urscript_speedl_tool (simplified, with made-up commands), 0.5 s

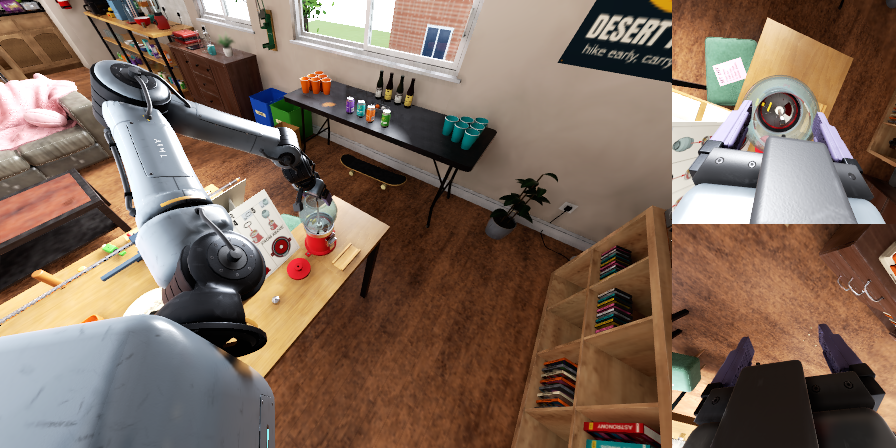R 476 738 -229, 0 100 0, 18 0 -98, 94. L -68 585 614, 20 90 39, 89 0 -45, 87. Base. Head 80 50. Camera 867, 0 77 64, 100 0 0

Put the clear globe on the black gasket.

right: speedl(in_tool([0.000, 0.000, 0.000, 0.00, 0.00, 0.00]), a=5)
right: rq_move(0)
left: speedl(in_tool([-0.007, 0.001, 0.013, 0.00, 0.00, 0.00]), a=5)
left: rq_move(46)
set_base([0.000, 0.000, 0.000])
set_head([0.00, 0.00])
